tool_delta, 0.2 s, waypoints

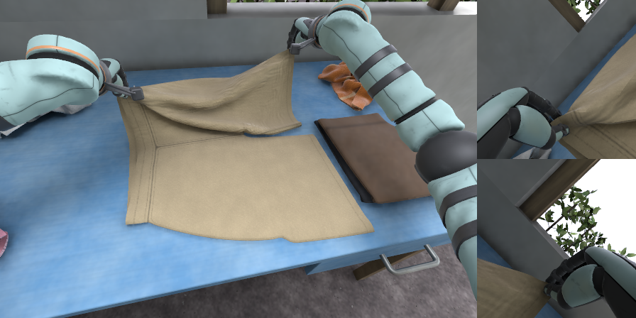R 160 275 616, -9 89 44, -17 -45 88, 0, tips 15 37 102, 18 49 106, 5 46 104. L -236 308 427, -6 95 32, 18 32 -93, 0, tips 16 -37 102, 18 -52 106, 1 -49 104. Base. Head -11 34. Camera 1232, 4 77 64, 100 -6 0

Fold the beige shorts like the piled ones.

R500507537493499500500t504532478i498471483m499489494 L500496508501500500499t503467478i498531483m503512493 B500500500 E501500
